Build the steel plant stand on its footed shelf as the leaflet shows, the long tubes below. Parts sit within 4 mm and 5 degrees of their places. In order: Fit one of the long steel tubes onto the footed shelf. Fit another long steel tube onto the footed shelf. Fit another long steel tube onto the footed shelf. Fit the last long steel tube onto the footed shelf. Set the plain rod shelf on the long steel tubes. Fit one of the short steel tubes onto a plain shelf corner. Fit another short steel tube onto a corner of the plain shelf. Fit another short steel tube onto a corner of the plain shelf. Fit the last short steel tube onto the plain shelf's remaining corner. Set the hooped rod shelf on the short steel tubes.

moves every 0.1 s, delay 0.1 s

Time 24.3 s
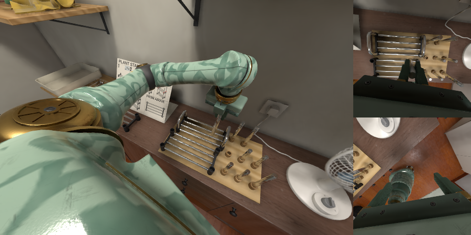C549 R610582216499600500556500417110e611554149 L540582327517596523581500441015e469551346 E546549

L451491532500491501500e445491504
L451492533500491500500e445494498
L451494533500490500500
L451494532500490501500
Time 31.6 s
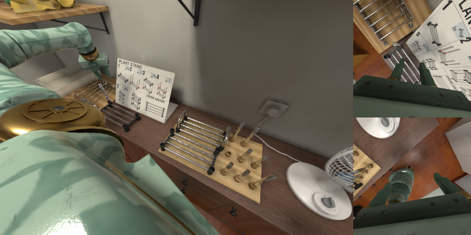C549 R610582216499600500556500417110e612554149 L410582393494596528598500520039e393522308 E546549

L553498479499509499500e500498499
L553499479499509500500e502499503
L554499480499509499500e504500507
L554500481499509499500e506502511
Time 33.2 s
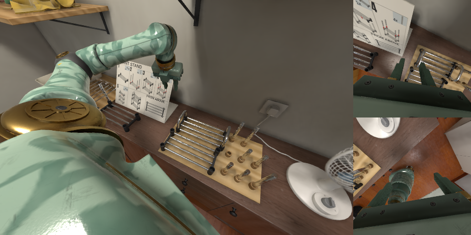C549 R610582216499600500556500417110e612554149 L502577361510596526593500464039e427543341 E546549

L552496481500509500500
L552497481500509500500
L552498480500509499500
L551498480500509499500
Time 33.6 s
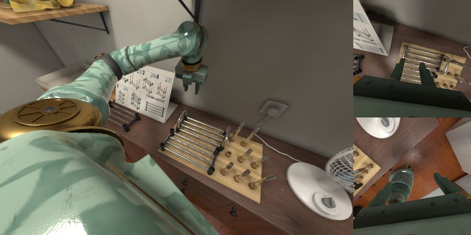C549 R610581216499600500556500417110e612553149 L522576354512596524589501454039e444545346 E546549

L551498481500509499500e552506501
L552499481500509499500e552507497
L551501480500508500500e551506494
L551503480500508500500
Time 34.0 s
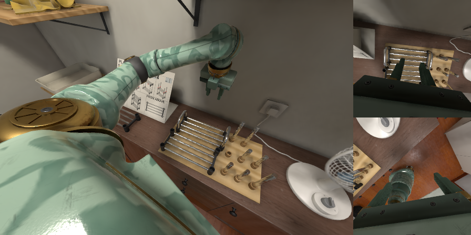C549 R610582216499600500556500417110e612554149 L547576345516596522581500441039e472548346 E546549

L551506481500508499500
L551509481500507499500
L548516482500507499500e543517479
L544523483500506499500
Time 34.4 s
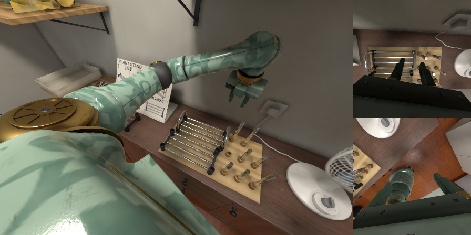C549 R610582216499600500556500417110e612554149 L569580336518596520574501433039e493551339 E546549

L533532488500505499500
L521535493500505499500
L509529497
L502520500
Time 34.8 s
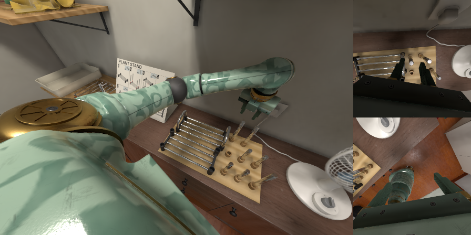C549 R610582216499600500556500417110e611554149 L580593332519596519570500428039e501560332 E546549

L499511501
L499504500500501499500
hold
hold
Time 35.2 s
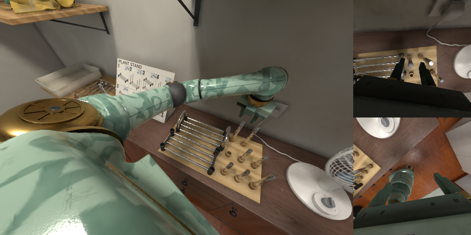C549 R610582216499600500556500417110e612554149 L580595332520596519569500428039e500562332 E546549

hold
L500507501
L500515501500500500494
L499525500
L499531500500500500497
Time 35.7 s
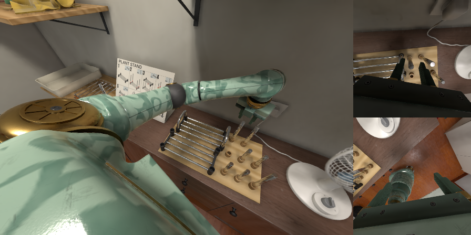C549 R610582216499600500556500417110e611554149 L580600333520596519569500428033e499566331 E546549

L499528500
L500520500
L500510499
hold
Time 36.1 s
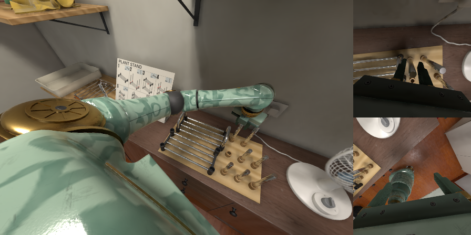C549 R610582216499600500556500417110e611554149 L580610333520596519569500428030e498570329 E546549

hold
L499499500500499500470
hold
hold
